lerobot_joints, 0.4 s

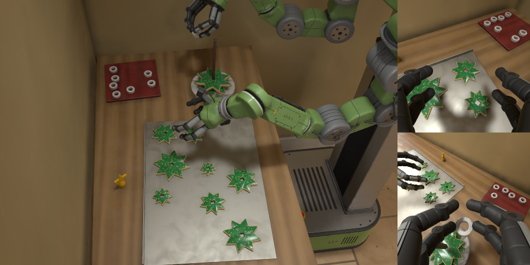R joints 8 -5 86 66 85 -132 113, 581 -120 1109, 58 50 -64, 66 -75 0, 9, tips 18 -13 145, 18 11 145, -18 20 147, -18 -20 146. L joints 7 -11 72 68 60 -104 96, 637 148 988, 67 -38 -64, -49 -87 0, 87, tips 18 52 147, 18 -51 146, -18 -52 147, -18 52 147. Torso joints 610. Base. Camera 720 1025 2013, -8 -62 -78, -99 12 1
{"right_j1.pos": 7.9, "right_j2.pos": -4.8, "right_j3.pos": 85.6, "right_j4.pos": 65.6, "right_j5.pos": 85.1, "right_j6.pos": -132.1, "right_j7.pos": 112.5, "right_grip.pos": 7, "right_thumb_x.pos": 18.4, "right_thumb_y.pos": -13.5, "right_thumb_z.pos": 145.1, "right_index_x.pos": 18.4, "right_index_y.pos": 11.5, "right_index_z.pos": 144.6, "right_middle_x.pos": -18.4, "right_middle_y.pos": 20.1, "right_middle_z.pos": 146.5, "right_ring_x.pos": -18.4, "right_ring_y.pos": -19.6, "right_ring_z.pos": 146.2, "left_j1.pos": 6.9, "left_j2.pos": -11.0, "left_j3.pos": 72.5, "left_j4.pos": 68.2, "left_j5.pos": 60.1, "left_j6.pos": -104.2, "left_j7.pos": 95.6, "left_grip.pos": 69, "left_thumb_x.pos": 18.4, "left_thumb_y.pos": 51.8, "left_thumb_z.pos": 146.6, "left_index_x.pos": 18.4, "left_index_y.pos": -51.5, "left_index_z.pos": 146.4, "left_middle_x.pos": -18.4, "left_middle_y.pos": -51.8, "left_middle_z.pos": 147.0, "left_ring_x.pos": -18.4, "left_ring_y.pos": 51.9, "left_ring_z.pos": 146.8, "t1.pos": 610.3, "forward.pos": 0.0, "left.pos": 0.0, "turn_left.pos": 0.0}

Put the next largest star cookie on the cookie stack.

{"right_j1.pos": 6.3, "right_j2.pos": -9.8, "right_j3.pos": 93.0, "right_j4.pos": 67.2, "right_j5.pos": 94.6, "right_j6.pos": -140.6, "right_j7.pos": 119.5, "right_grip.pos": 7, "right_thumb_x.pos": 18.4, "right_thumb_y.pos": -13.5, "right_thumb_z.pos": 145.2, "right_index_x.pos": 18.4, "right_index_y.pos": 11.4, "right_index_z.pos": 144.6, "right_middle_x.pos": -18.4, "right_middle_y.pos": 13.7, "right_middle_z.pos": 144.2, "right_ring_x.pos": -18.4, "right_ring_y.pos": -13.7, "right_ring_z.pos": 144.5, "left_j1.pos": 14.6, "left_j2.pos": 4.2, "left_j3.pos": 61.1, "left_j4.pos": 54.3, "left_j5.pos": 66.1, "left_j6.pos": -99.9, "left_j7.pos": 79.6, "left_grip.pos": 70, "left_thumb_x.pos": 18.4, "left_thumb_y.pos": 52.3, "left_thumb_z.pos": 146.5, "left_index_x.pos": 18.4, "left_index_y.pos": -51.8, "left_index_z.pos": 146.4, "left_middle_x.pos": -18.4, "left_middle_y.pos": -52.1, "left_middle_z.pos": 147.0, "left_ring_x.pos": -18.4, "left_ring_y.pos": 52.3, "left_ring_z.pos": 146.8, "t1.pos": 607.3, "forward.pos": 0.2, "left.pos": 0.1, "turn_left.pos": 0.0}
